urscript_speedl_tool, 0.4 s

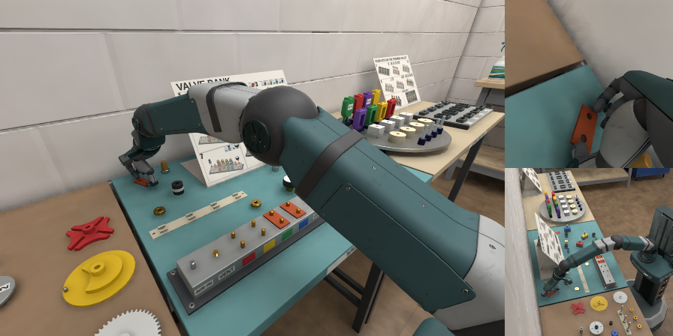R -322 361 589, 4 100 7, -81 0 58, 30, tips 16 16 107, 16 78 107, 6 44 67. Base. Camera 360, -1 47 88, 100 2 0

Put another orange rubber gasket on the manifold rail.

speedl(in_tool([0.001, -0.001, 0.001, -0.02, 0.38, 0.55]), a=5)
rq_move(216)
set_thumb([0.000, 0.000, 0.000])
set_index([0.000, 0.000, 0.000])
set_middle([0.000, 0.000, 0.000])
set_base([0.000, 0.000, 0.000])
